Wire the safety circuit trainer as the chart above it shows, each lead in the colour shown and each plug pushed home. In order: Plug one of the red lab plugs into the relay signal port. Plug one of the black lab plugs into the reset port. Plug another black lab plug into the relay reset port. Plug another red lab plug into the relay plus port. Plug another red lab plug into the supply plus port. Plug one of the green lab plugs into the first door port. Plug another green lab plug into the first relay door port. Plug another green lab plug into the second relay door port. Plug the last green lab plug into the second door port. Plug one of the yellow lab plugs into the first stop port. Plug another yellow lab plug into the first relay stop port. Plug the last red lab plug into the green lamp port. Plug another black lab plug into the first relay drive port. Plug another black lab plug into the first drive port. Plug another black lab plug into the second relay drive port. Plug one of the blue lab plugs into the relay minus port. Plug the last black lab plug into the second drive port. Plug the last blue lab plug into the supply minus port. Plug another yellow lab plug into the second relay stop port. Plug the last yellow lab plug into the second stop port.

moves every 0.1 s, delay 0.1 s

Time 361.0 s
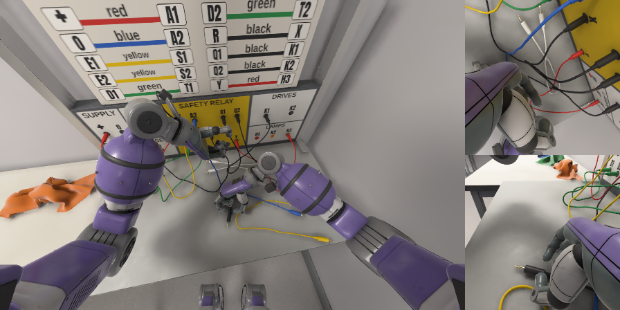C552 R498635288491585448401500517011t517529606i518566608m506543574r490540566e577595258 L500582323595515528515401502012t518472607i517434608m506457574r490459566e433597259 E500552

R500507499
R500502500
hold
hold
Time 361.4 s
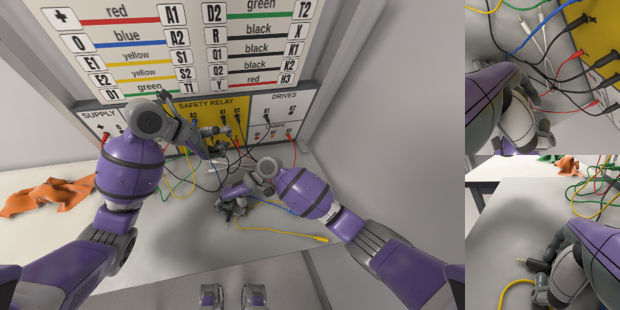C552 R498638287491585448401500517011t518529606i518566608m506543574r490540566e577595257 L500582323595515528515401502012t518472607i517434608m506457574r490459566e433597259 E500552

Rt500505501i500495500
hold
Rt500504500i501495500
Ri501495500
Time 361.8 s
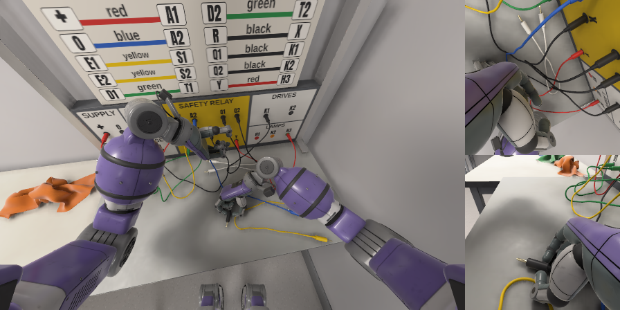C552 R498638287491585448401500517005t518532607i518561608m506543574r490540566e577595257 L500582323595515528515401502012t518472607i517434608m506457574r490459566e433597259 E500552

Rt499502500i500495500
Rt499502500i500495500
Rt499499499i500499499
Rt500508496i502492496m500500499r500500499
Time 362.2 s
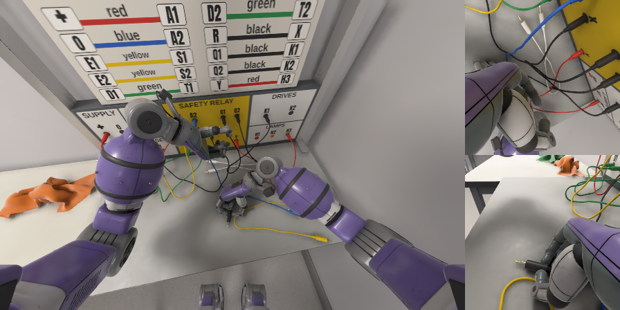C552 R498638287491585448401500517003t518532607i518557608m506543574r490540566e577595257 L500582323595515528515401502012t518472607i517434608m506457574r490459566e433597259 E500552

Rt501516492i503485491m500500497r500500497
Rt502521488i504481487
Rm500500497r500500497
Rt502520488i504481487m500500497r500500497
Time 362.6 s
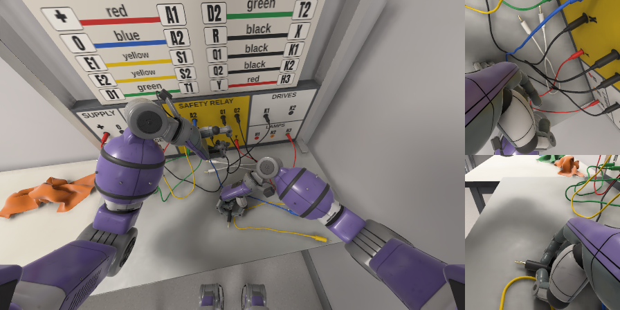C552 R498638287491585448401500517000t518534606i519556608m506543571r490540563e577595257 L500582323595515528515401502012t518472607i517434608m506457574r490459566e433597259 E500552

Rt502520488m500500497
Rm500500497r500500497
hold
Rt502520488m500500497r500501497
